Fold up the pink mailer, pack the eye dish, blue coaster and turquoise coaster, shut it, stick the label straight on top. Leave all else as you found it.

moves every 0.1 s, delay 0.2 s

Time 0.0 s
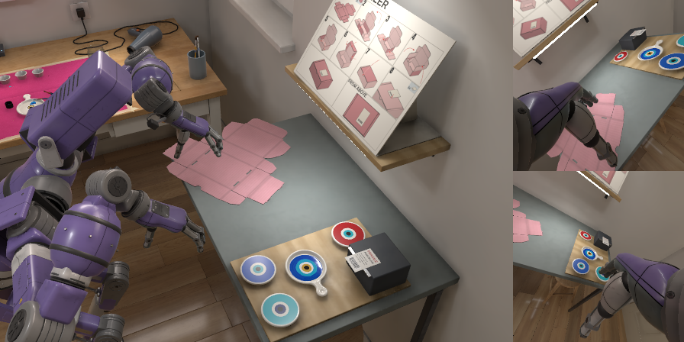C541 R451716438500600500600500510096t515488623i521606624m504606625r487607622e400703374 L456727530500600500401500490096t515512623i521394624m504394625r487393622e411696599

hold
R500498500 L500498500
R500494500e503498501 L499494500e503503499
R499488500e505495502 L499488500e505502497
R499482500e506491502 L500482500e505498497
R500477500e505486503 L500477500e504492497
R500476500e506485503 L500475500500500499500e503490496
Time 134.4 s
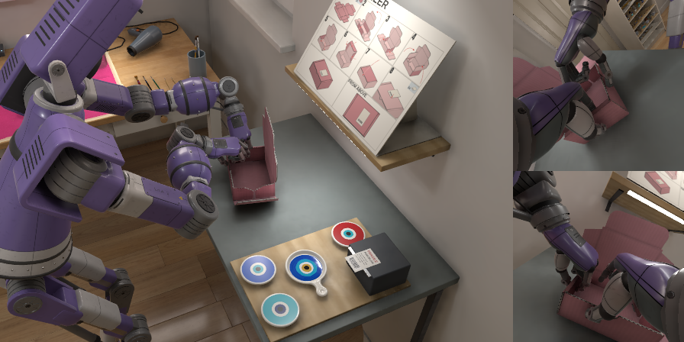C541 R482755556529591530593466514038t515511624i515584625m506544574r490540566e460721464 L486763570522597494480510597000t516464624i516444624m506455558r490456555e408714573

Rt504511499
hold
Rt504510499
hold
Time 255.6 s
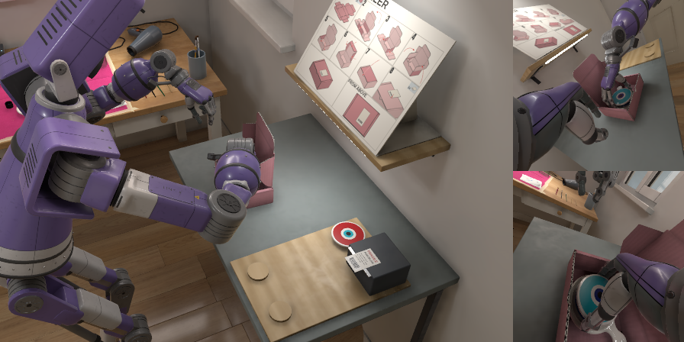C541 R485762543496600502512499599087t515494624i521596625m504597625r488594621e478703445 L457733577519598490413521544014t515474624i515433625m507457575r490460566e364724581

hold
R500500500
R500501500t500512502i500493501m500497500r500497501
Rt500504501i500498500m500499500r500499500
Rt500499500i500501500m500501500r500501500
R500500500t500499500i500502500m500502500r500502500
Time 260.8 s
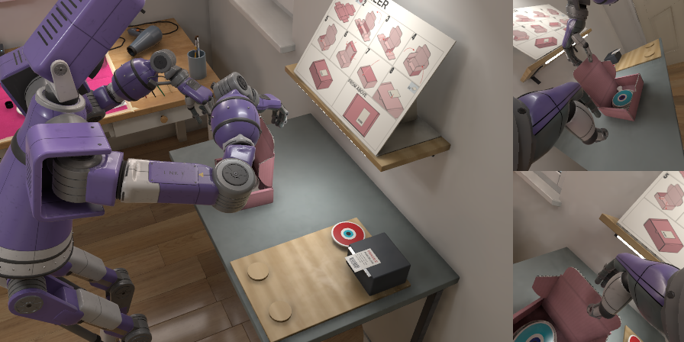C541 R505715545511599508578486561037t515520624i521572625m504573625r488573621e484686451 L457733577519598490413521544014t515474624i515433625m507457575r490460566e364724581

Rt500504500m500495500
hold
Ri500498500m500499500r500495500
Rt500506499i500495499m500499500r500494500
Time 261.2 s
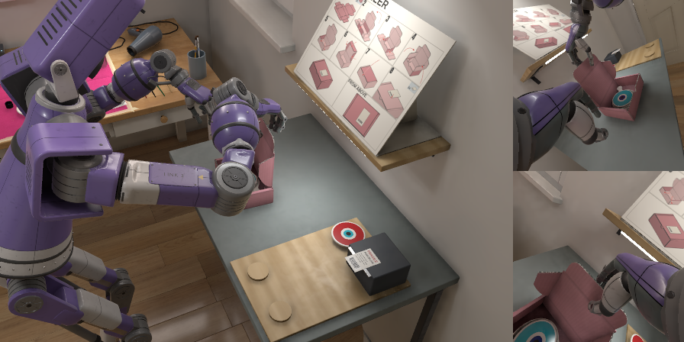C541 R505717545511599508578486561028t516525624i521568625m504568625r488568621e483687451 L457733577519598490413521544014t515474624i515433625m507457575r490460566e364724581

Rt499504500i500495500m500495500r500496500
Rt499504500i500495500r500495500
Rt500503500i500496500m500495500r500495500
Rt500504500i500495500m500495500r500495500
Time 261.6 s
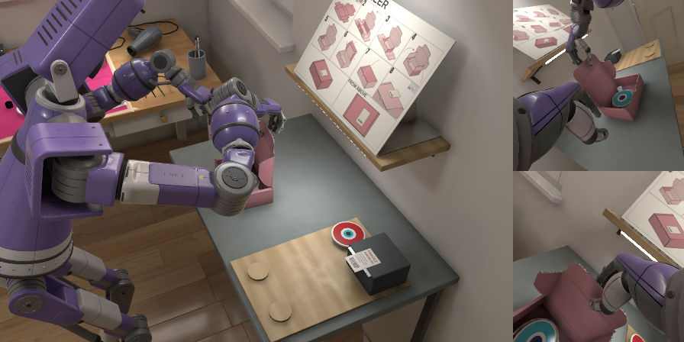C541 R505717545511599508578486561019t515529624i521563625m504564625r488563622e483687451 L457733577519598490413521544014t515474624i515433625m507457575r490460566e364724581

Ri500495500m500495500r500495500
Rt500503500i500496500m500495500r500495500
Rt500504500i500495500m500495500r500495500
Rt500504500i500495500m500495500r500495500
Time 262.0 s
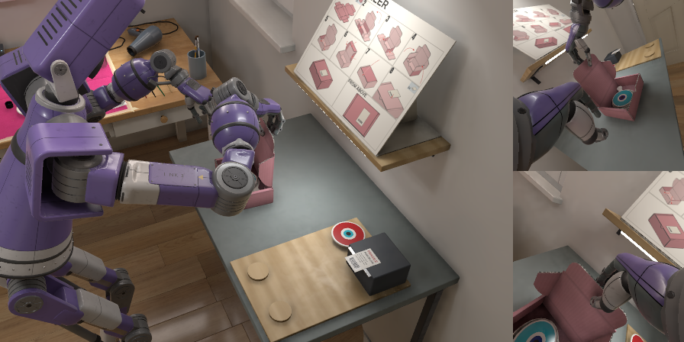C541 R505717545511599508578486561010t515533624i521557625m504558625r488556622e483687451 L457733577519598490413521544014t515474624i515433625m507457575r490460566e364724581

Rt500504500i500495500m500495500
Rt500501500i500499500m500500499r500496500
Rt500505498i500497498m500500499
Rt501508497i500495497m500500499
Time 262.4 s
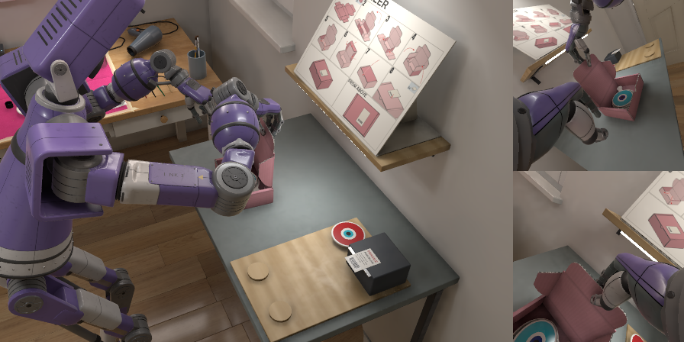C541 R505717545511599508578486561003t515535625i521554626m504553625r487551622e483687451 L457733577519598490413521544014t515474624i515433625m507457575r490460566e364724581

hold
Rm500498500r500499500
R499500500501500499500t500507498i499494498
R495500498505500494500
R491501496509500488500
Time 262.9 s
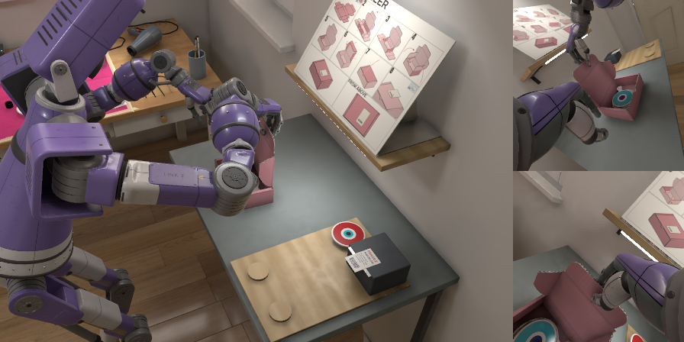C541 R505718544511599508578486561001t516537624i522554625m504552624r487549622e483687451 L457733577519598490413521544014t515474624i515433625m507457575r490460566e364724581

R488501494512500485500
R487502495512500484500e496516482
R488503495513500484500e494517483
R489504496512500485500
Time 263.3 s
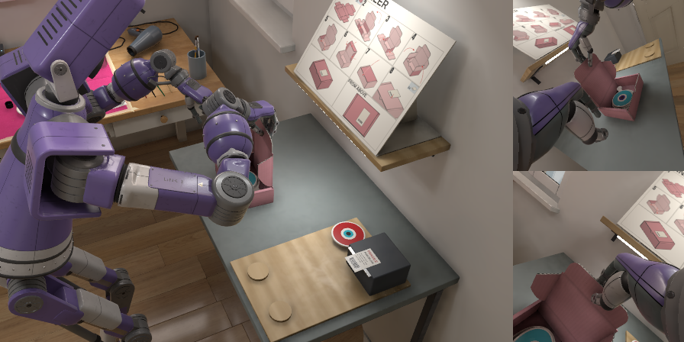C541 R502718543527594521575466557000t516538624i521555626m504551624r487548622e482693444 L457733577519598490413521544014t515474624i515433625m507457575r490460566e364724581

R490506496512500485500
R491507496512500484500
R492509496512500484500
R493510497512500484500e488522490
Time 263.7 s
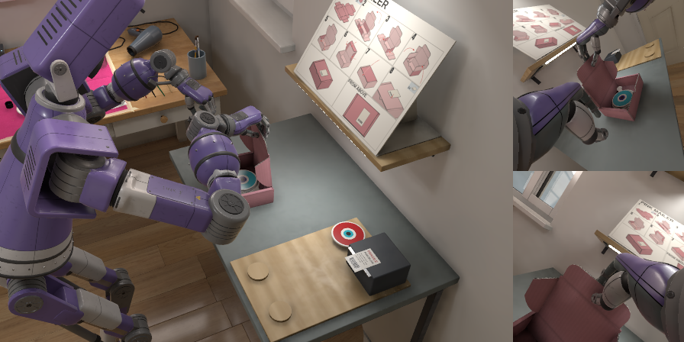C541 R498718542546581536564441549000t515538623i521555626m504551625r487548622e478702439 L457733577519598490413521544014t515474624i515433625m507457575r490460566e364724581

R494512497512500484500e488520492
R495514498512500484500t501504499m500499499
R496516498512500484500
R497517498512500484500
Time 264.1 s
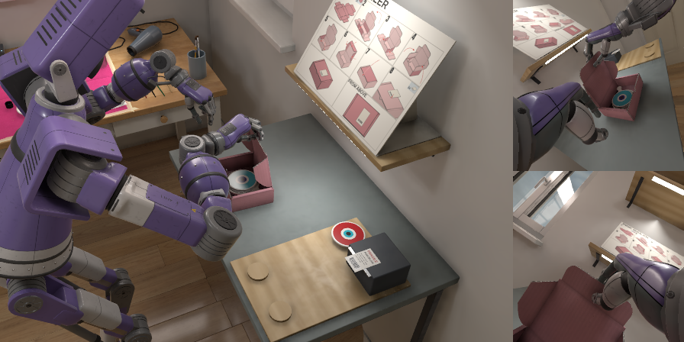C541 R495720541563561549548421537000t515539623i521557626m504552625r487548622e474710435 L456733577519598490413521544014t515474624i515433625m507457575r490460566e364724581

R498518499512500484500r500498499
R500518499511500485500e489513506
R501514500507500491500
hold
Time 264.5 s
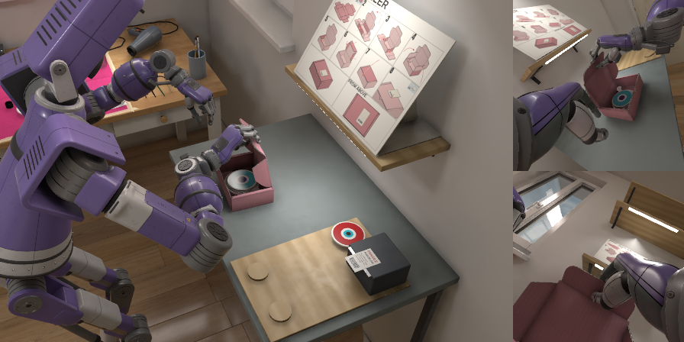C541 R494723541574536557529407522000t516540623i521556626m504553625r487549622e468717435 L456733577519598491413521544014t515474624i515433625m507457575r490460566e364724581

hold
Rt499501500m500497499r501496498
Ri500493498r501497499
R503504502497502502500i500498500m500499500r500499500
R502501502496504504500t500500499i500501500m500501500r500501500
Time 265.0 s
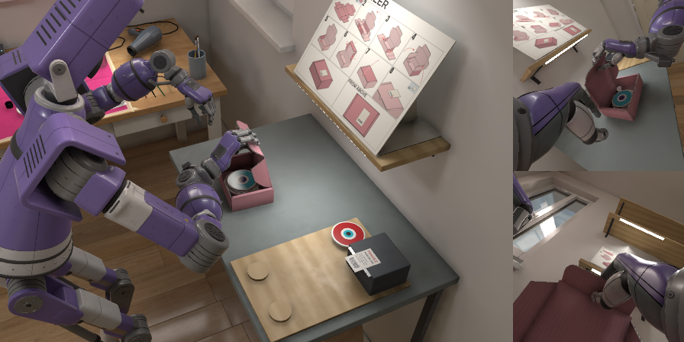C541 R493724541575529559523404517000t516541623i521556626m504553625r487550622e468717436 L456733577519598491413521544014t515474624i515433625m507457575r490460566e364723581

R502499503496506506500t500499500m500501500r500501500
R502497504495506506500t500498500i500501500m500502500r500502500
R504494504493504509500t500497501i500502500m500503500r500503500
R507491504490501513500t500493501i500506500m500508500r500507500
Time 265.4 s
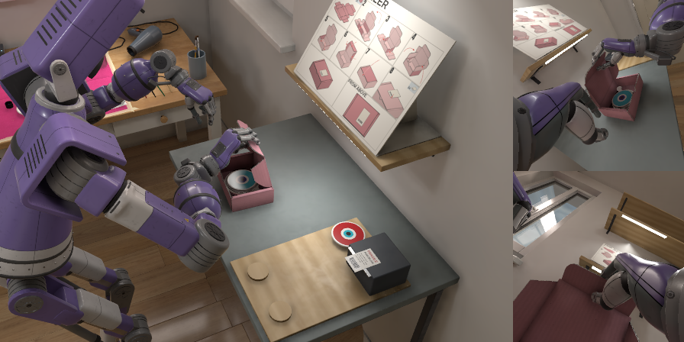C541 R494723541576536554530407520002t516540623i521559626m504554625r487551623e467718438 L457733577519598490413521544014t515474624i515433625m507457575r490460566e364724581

R507490503489500516500t500490501i500508499m500508500r500514500
R507488503489500517500t499490501i499506498r501510499e514483504
R505487502489500516500t499495500m500503500r501507499
R505486502489500515500t499500500i500499500
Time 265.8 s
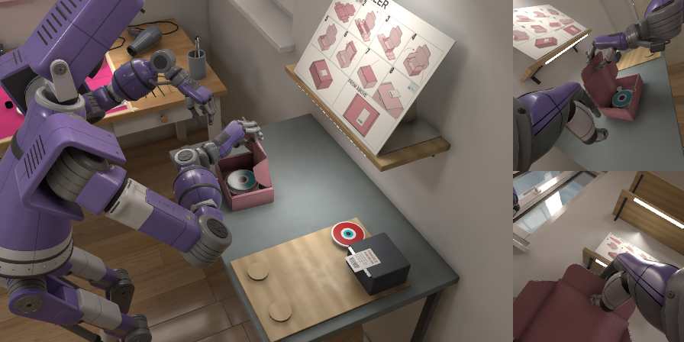C541 R496721542569556546547417531018t516531624i521565626m504562625r487561623e471713439 L457733577519598490413521544014t515474624i515433625m507457575r490460566e364724581

R502490501493500510500i500498501r500501500
R500497500497500504500
R500500500i500498500
Rt500502500i500497499m500498500r500497500
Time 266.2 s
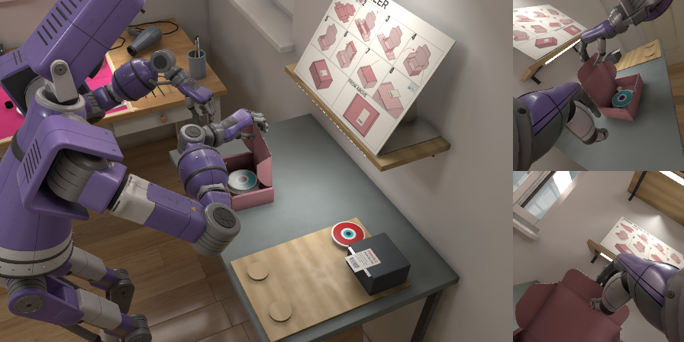C541 R497717543558572539560431540021t515529624i521566626m504564625r487565622e474709441 L457733577519598490413521544014t515474624i515433625m507457575r490460566e364724581

Rt500504500i500494499m500495500r500495500
Ri500495500r500495500
Rt500503500m500495500r500494500
Rt500503500i500501500m500495500r500494500
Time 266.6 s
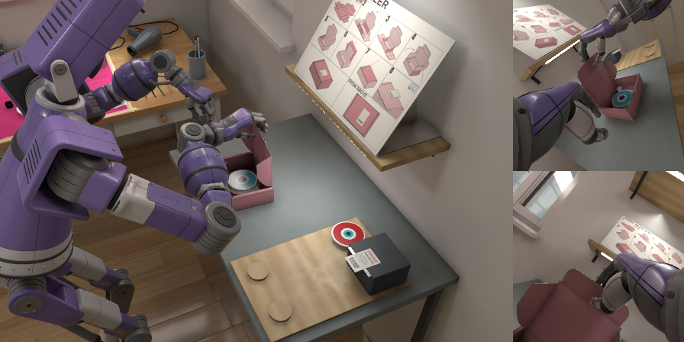C541 R497717543558572538560431540015t515532624i521562625m504561625r487562622e474709441 L457733577519598490413521544014t515474624i515433625m507457575r490460566e364724581

Rt500503500m500495500r500494500
Rt500503500m500495500r500494500
Rt500503500m500499500
Rt500503500
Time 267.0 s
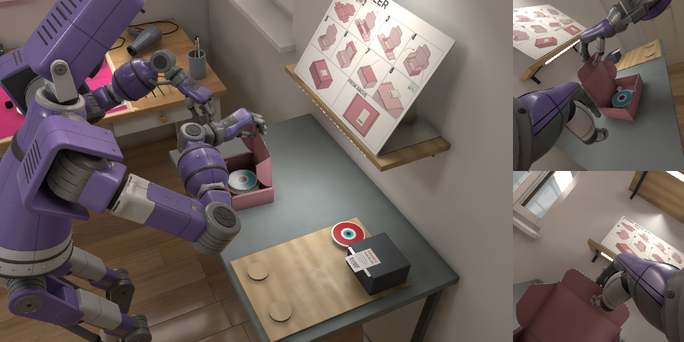C541 R497717543558572539560431540008t515535624i521562625m504556625r487555622e474709441 L457733577519598490413521544014t515474624i515433625m507457575r490460566e364724581

Rt500503500
Rt500503500
Rt500504500m500501500
hold
Rt500504498i500498499m500498499r500501500
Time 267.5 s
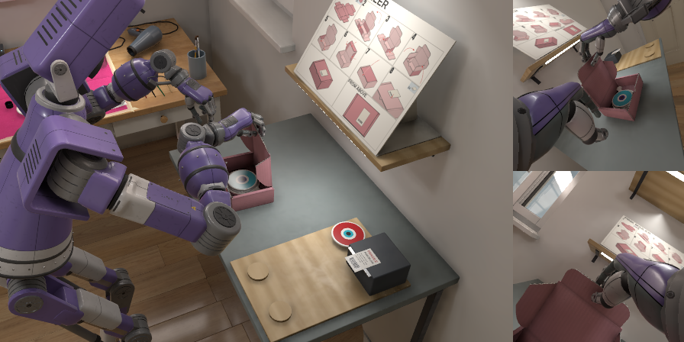C541 R497717543558572538560431540003t515541624i521562625m504556626r487552622e474709441 L457733577519598490413521544014t515474624i515433625m507457575r490460566e364724581

Rt502515493i500491497m500494497
Rt503525488i499486495m501491496
Rt503526487i499485495m501490496r500500499
Rt503524488m501491496
R499499500501500499500m500490495r501497499
R496502498505500494500i500486494m500489495r501495498
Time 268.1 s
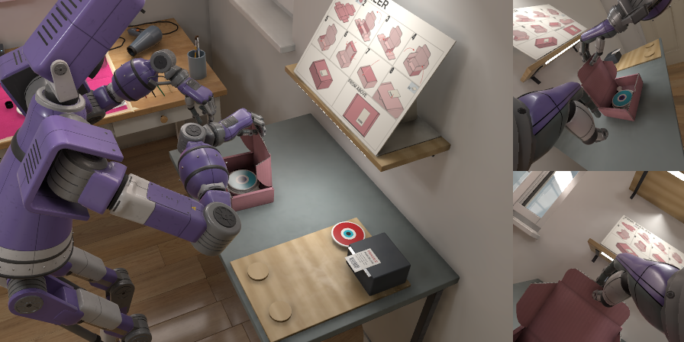C541 R497717543557572538560431540000t516545623i520559624m504555625r487553622e474709441 L457733577519598490413521544014t515474624i515433625m507457575r490460566e364724581

R493506497509500488500t502524488r501496498
R492509496511500484500e489515493
R493511497511500483500
R495514498511500483500
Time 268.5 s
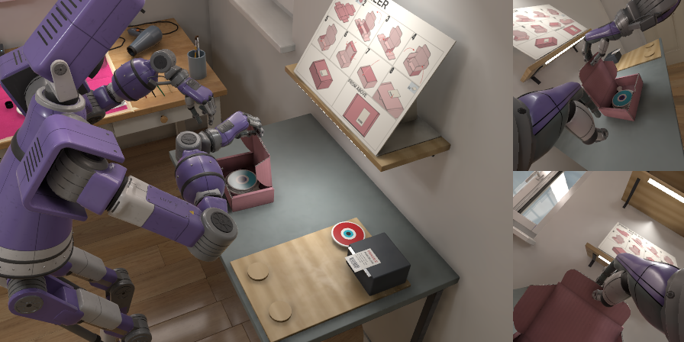C541 R495718542567559545550420533000t516544623i520559624m503554625r488552621e471713439 L457733577519598490413521544014t515474624i515433625m507457575r490460566e364724581

R497517498511500484500
R501521500511500484500
R505523501510501486500t502522489i499484494m503488493e491511508
R505519502506500492500
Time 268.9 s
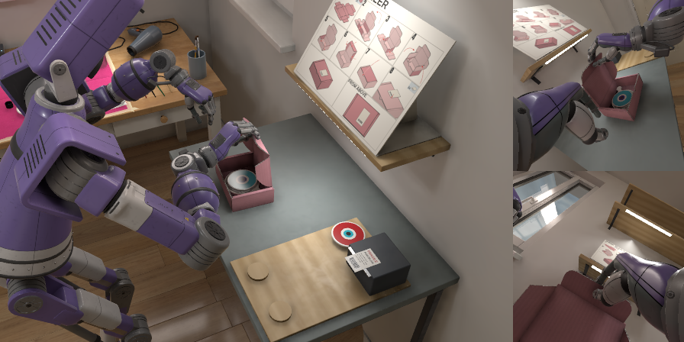C541 R494721542578533553528406519000t515546622i521560625m502556626r487555622e467719438 L456733577519598491413521544014t515474624i515433625m507457575r490460566e364724581

Rt502521489i500485494m502485492
Ri500488495m500486493
hold
R501506500500500501500
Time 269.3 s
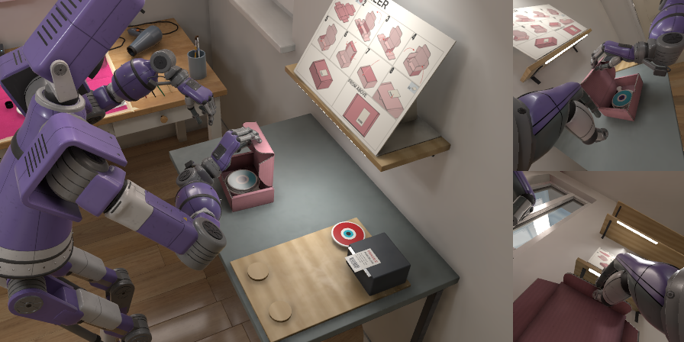C541 R495724542581524554519403513000t515544623i521557624m505556626r487555622e466720440 L457733577519598490413521544014t515474624i515433625m507457575r490460566e364724581

R500510500502500498500
R500514500504499496500t502518492i500491497m500489495r501496498
R501514500503499497500t501506497i500497499m500496498r500498499
R501512500t500500499i500501500m500501500r499500500
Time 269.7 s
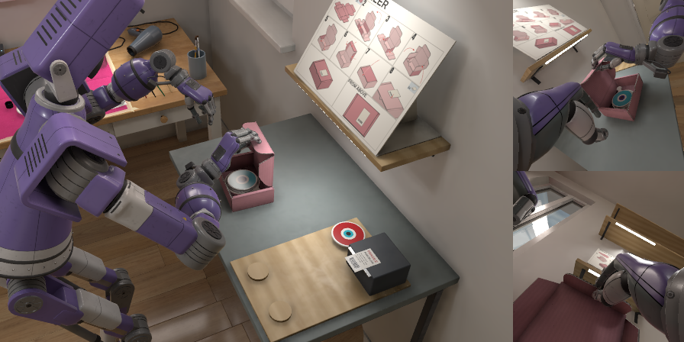C541 R495726542581519555515402510000t515544623i520557624m505556626r488556622e465721441 L456733577519598491413521544014t515474624i515433625m507457575r490460566e364724581

R501510501t500500499i500502500m500501500r500501500
R501509501i500501500m500499500r500499500
R502508500t500501500i500501500m500498499r501499499
R502509500t500498500i500503500m500500499r501501499
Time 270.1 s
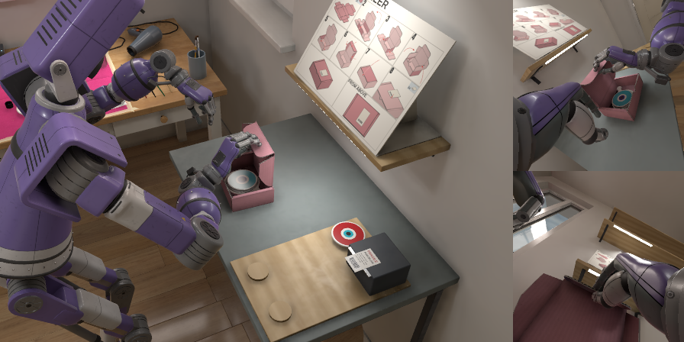C541 R495728542582517555514401509003t515541623i521559624m505560627r487559623e464722442 L456733577519598491413521544014t515474624i515433625m507457575r490460566e364724581

R502511501t500487501i500511501m500508499r501505499
R502511501t500484501i500512501m500507498r501506499
R503510501t500489501i500508501m499504497r500506498
R505508502i500502500
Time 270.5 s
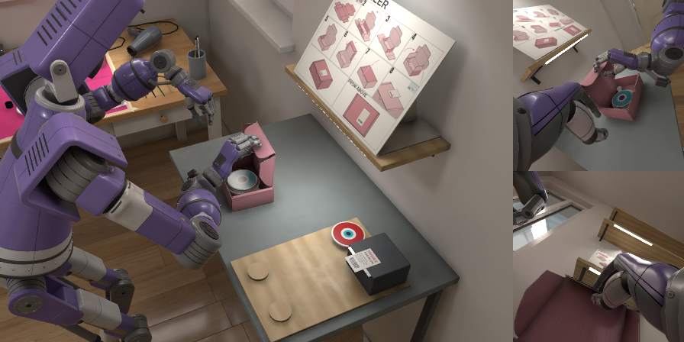C541 R495731542581517556514401509022t515531624i521568625m505569626r488567622e463723442 L457733577519598491413521544014t515474624i515433625m507457575r490460566e364724581

R506508502i500498500m499497498
R506508502m499495499r500497499
Ri500497500m500493499
R503505500m500491499r500495500
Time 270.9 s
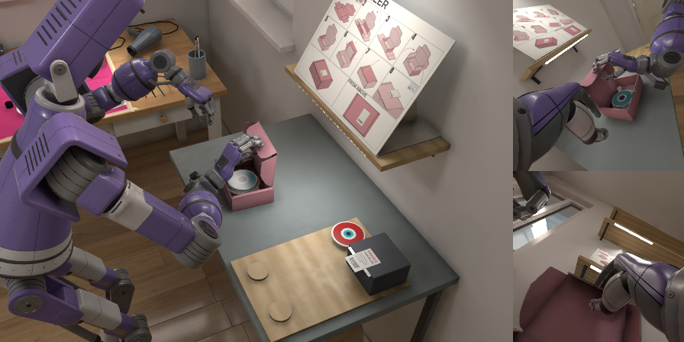C541 R497733543581517556514401509030t515527624i521571625m504573625r487572621e463723444 L456733577519598491413521544014t515474624i515433625m507457575r490460566e364724581

Rm500490498
Rm500489498r500494500
Rm500489497r500494499
Ri500499500m501488497r500494499
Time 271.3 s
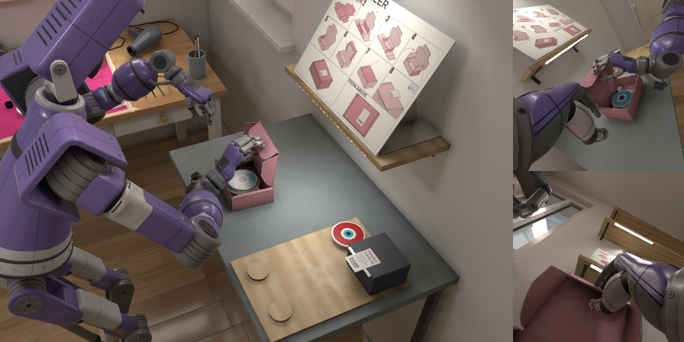C541 R497733543581517556514401509028t515527624i521568625m503571626r487570622e463723444 L456733577519598490413521544014t515474624i515433625m507457575r490460566e364724581

Ri500498500r500495499
Rm501490497
hold
Rr501498500
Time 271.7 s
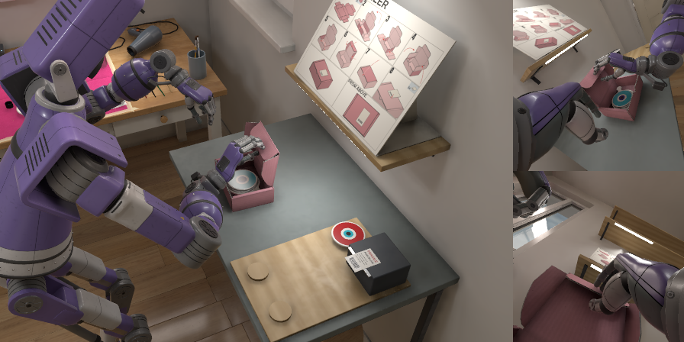C541 R497733543581517556514401509024t515527624i521567625m504566625r487565621e463723444 L456733577519598490413521544014t515474624i515433625m507457575r490460566e364724581

Rr501499500
Rr500500501
Rm499495498r500501501
R499499500499500502500r500502501
R498492499498500503500r500502500
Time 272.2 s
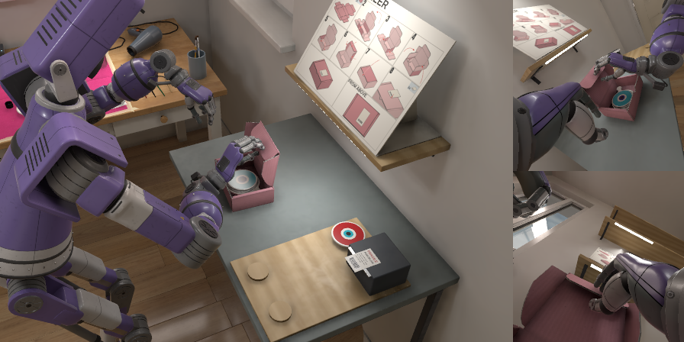C541 R497733543581517556514401509023t515527624i521566625m504564625r488564622e463723444 L457733577519598490413521544014t515474624i515433625m507457575r490460566e364724581

R497485499496500505500m500497499
R498481498495501507500e509491491
R500478499495501508500m501500500r500501500
R504476500494500509500m501501501
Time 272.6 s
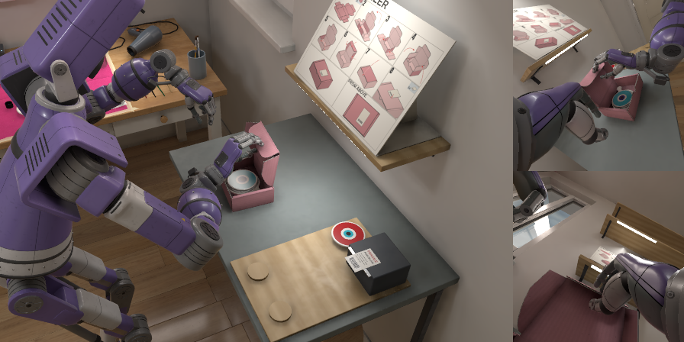C541 R496728542580524555520403514022t515527624i521566625m503562624r488566622e465721441 L457733577519598490413521544014t515474624i515433625m507457575r490460566e364724581

R497478493493497510500m500503501
R485480478491494512500m500504501
R479486467490492513500e509480458 L512500503499499499500
R483489463490491513500m500502501e509475456 L532500509499499498500
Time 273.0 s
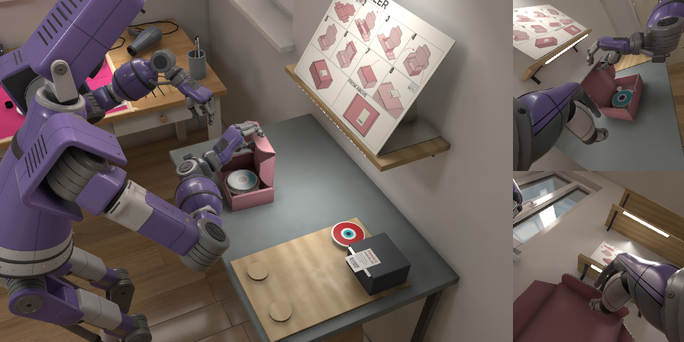C541 R494720538573541554533409524023t515527624i521566625m504564624r488567622e468716433 L457733577519598490413521544014t515474624i515433625m507457575r490460566e364724581

R495494463489491513500e508468452 L548500514499499497500
R509501461487491513500e505461448 L553500516499499497500
R518503460487491512500e501454447 L551500511499498497500
R520505460488492512500t500501500m500499500r500499500e496454450 L546502502499498497500
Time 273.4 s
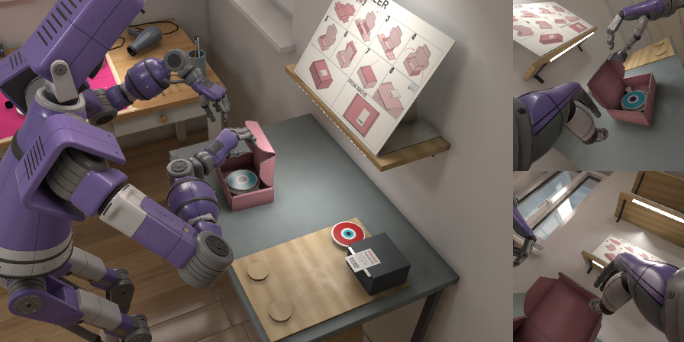C541 R490718523557562554545422543024t515527624i521566625m504566625r488567622e472704413 L473733582522597488413525543014t515474624i515433625m507457575r490460566e379722581

R522506467487492513500t500503500i500499500r500498500 L541503493499498497500
R525511480487492513500t501507498i500496499m500498499 L535504485500498497500
R529515497487492512500t500502500i500499500m500499500 L531506480500497497500
R532519512486492511500t500505499i500497500m500498500 L530506479
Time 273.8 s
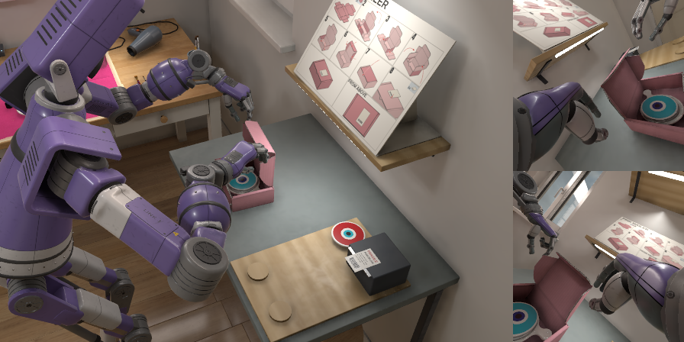C541 R498722510539579546551439561020t515530624i521565625m504565625r488565622e470687398 L490734580525596487413528540014t515474624i515433625m507457575r490460566e392720578

R534521521485493511500t500507498i500496499m500497499 L523504484500498498500
R534522524485493511500t500498500i501500500m500499500 L512502492
R525519525487494509500t500495501i500502500m500501500e523477543
R512516526490497507500
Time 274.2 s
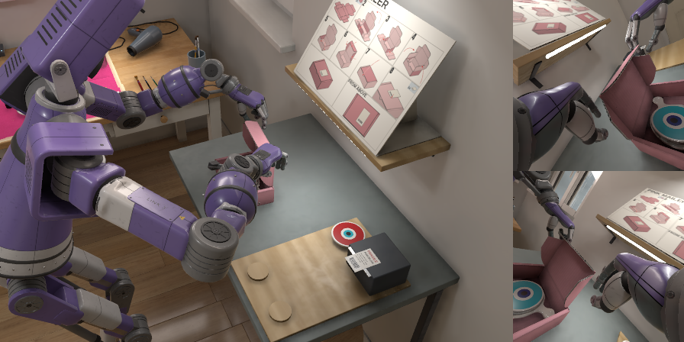C541 R511731516521592532551461577011t515536623i521561624m504562625r488565622e479680409 L499735573528595488413530538014t515474624i515433625m507457575r490460566e398721573

R503511521493499504500
hold
R500501502
hold
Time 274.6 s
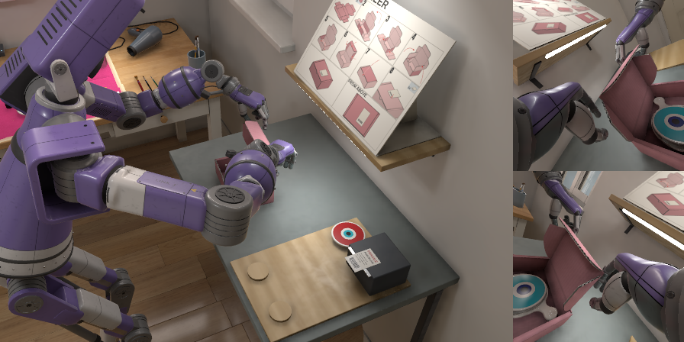C541 R514736524514596523551473582020t515530624i521564625m504564625r488565622e484675421 L499735573528595488413531538014t515474624i515433625m507457575r490460566e398721573

hold
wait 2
L500499500
hold
hold
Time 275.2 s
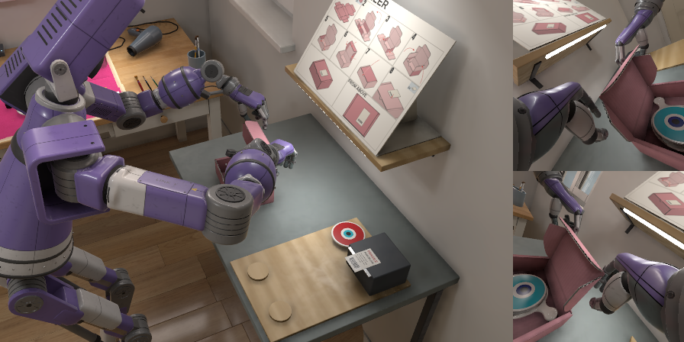C541 R514736524514596523551473582020t515530624i521564625m504564625r488565622e484676421 L499735573528595488413531538014t515474624i515433625m507457575r490460566e398721573

hold
R496500503500499501500 L497500495
R493500507499498501500 L495500490500500501500
R491500510 L493501486
R491500509499498500500 L494500487500501501500
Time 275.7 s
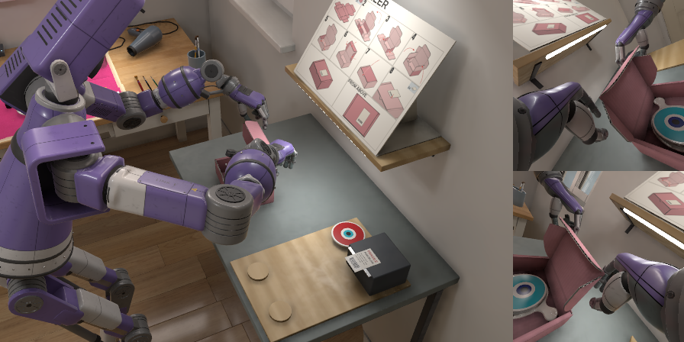C541 R513736525513596523550473582020t515530624i521564625m504564625r488565622e484675422 L498735572528595488413531538014t515474624i515433625m507457575r490460566e397721573

R491500506 L495501489500501501500
R493500501500498500500 L496501493
R493501499 L496502494
R493501499500499500500 L496501495
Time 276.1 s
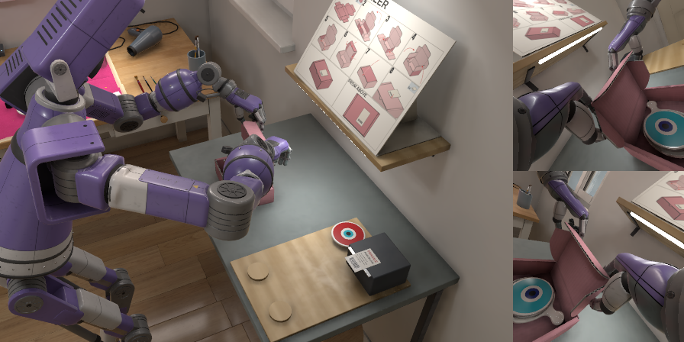C541 R510736527513597522548474584021t514528624i521564625m504564625r488565622e484676424 L496735568527596488412529538014t515474624i515433625m507457575r490460566e396723572

R493501500501499500500t502502500 L495501495500499500500
R494501500502498500500t503502500 L494501494500498499500t501500500
R494502499502498499500 L494502494499497499500
R494502499502499499500t504502500 L494502494499497499500
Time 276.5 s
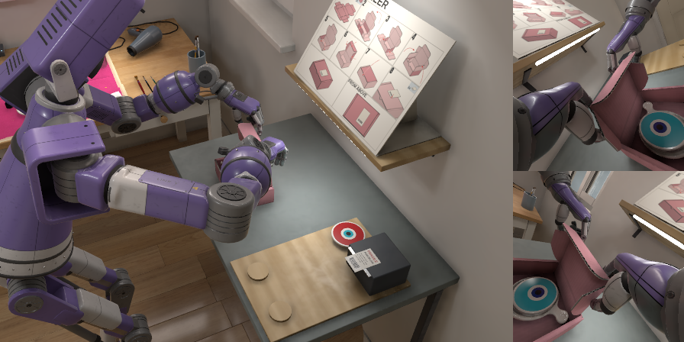C541 R507736527513596524547473584021t513528624i521564625m504564625r488565622e484677422 L494736565527596489412529538015t514474624i515433625m507457575r490460566e393725571

R494502500502499499500t504503500 L494503494499498498500t503499500
R494502500502499499500 L494503493499498498500
R494502500503499499500t504503500 L494504494499498498500t504498500
R494503499503499499500t505503499 L494504493499498498500t505498500
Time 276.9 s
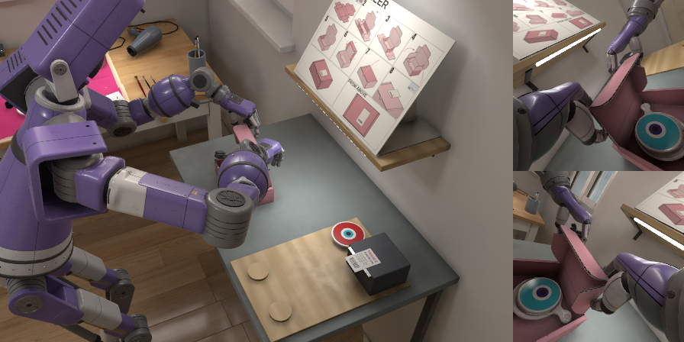C541 R505737527514596526545470585021t514529625i521564625m504564625r488565622e483679420 L492736563530595489412532534015t513475624i515433625m507457575r490460566e390727570

R494503499502499499500 L494505494499500498500
R494504499501499499500 L495505496499503498500
R494504499501499500500t504503500 L495506497499505498500t506499501
R494504499501498500500t501504500r500495500 L495506497499505498500t506499501
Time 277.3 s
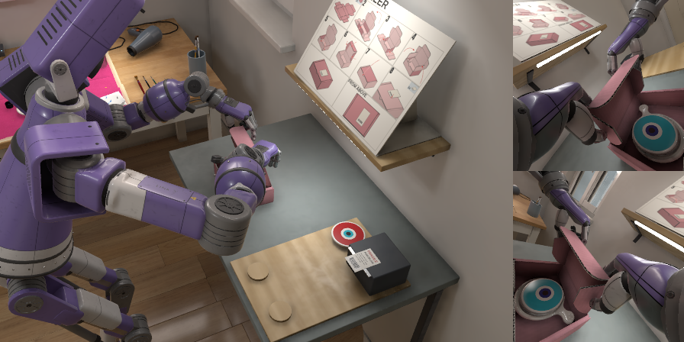C541 R503738526515594529543467584020t515529624i521564625m504564625r488565622e482682419 L490738561533594488412535533015t513474624i515433625m507457575r490460566e386730569

R495503499501499500500t500507498i500497499m500498499
L499502499499501499500t506498500
Rt500505499m500498500r500498500
hold
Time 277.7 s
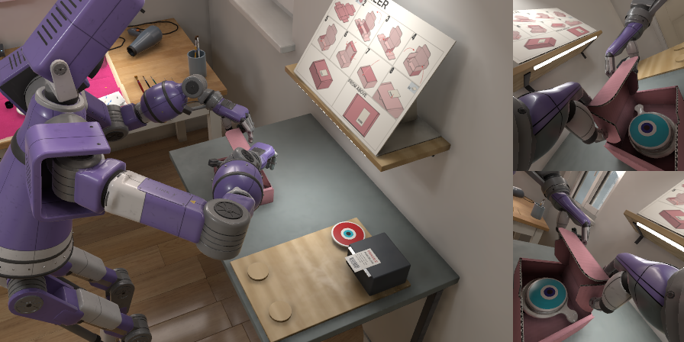C541 R501739526515594531541466584018t515531624i521565625m504563625r488561622e481683417 L488739560534593486415537537015t514475625i515433625m507457575r490460566e384730569

Rt500505499i500496499
Rt501504499i500498500 L499502498t504498499
R497503500500499500500t501503499m500501500 L497504496499501499500
R495505499501498500500t500501500i500499500 L494506495498502498500
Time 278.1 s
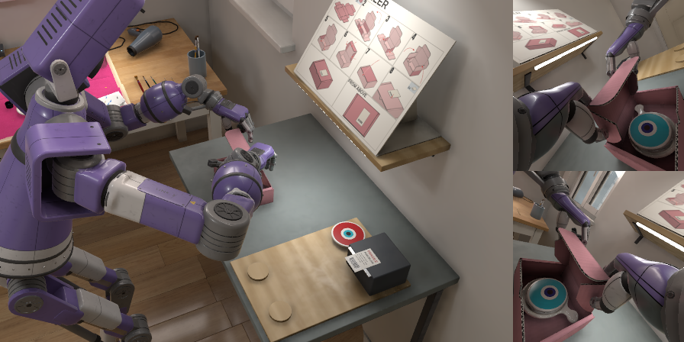C541 R501739526515594531542466584017t515531624i520564625m504562625r488560622e481683417 L488739561535593485415538537015t516474625i515433625m507457575r490460566e384730569

R493507498501497499500t500501500 L492508495498503497500
R493507498501498499500t500501500i501500500 L492507495498503496500t504498500
R494507498501499499500 L493507496497505495500
R495508498m500501500 L494507497496507494500
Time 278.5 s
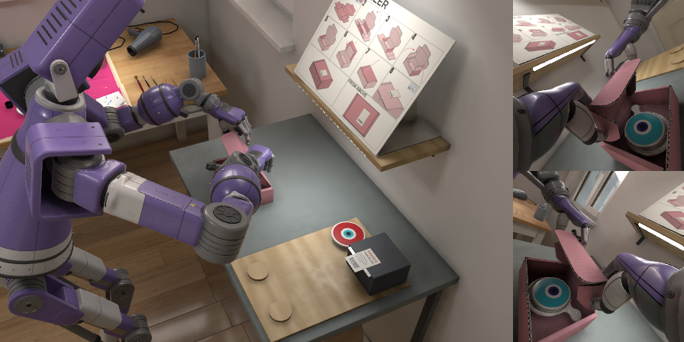C541 R498741525515594532539465585019t515530624i520564625m504563625r488560622e480685416 L485741559538591482418542539014t515474624i515433625m507457575r490460566e380732568

R496508497501500500500t501501499 L494508498496507494500
R496509497501500500500t501501500 L494508499496507494500
R497508497 L496508501495509493500
R498508496t501506499i499497500m500499500 L498508504494511493500
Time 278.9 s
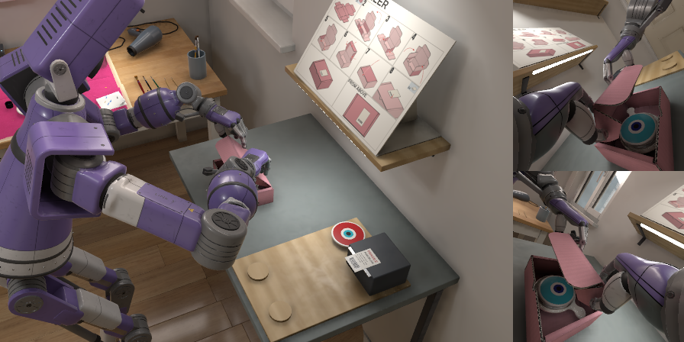C541 R497743524515593534539463584020t515529624i521565625m504564625r488559622e479688415 L483744558543587474426550544014t516474624i515433625m507457575r490460566e377733567

R500508495 L499508506493512493500
R500508495t502506499 L499508506493511492500t501498500
R500507496t501502499i500496499 L499508503493507492500t500499500
R501506496t500501500i500497499e500499499 L500509502493503492500t499499500
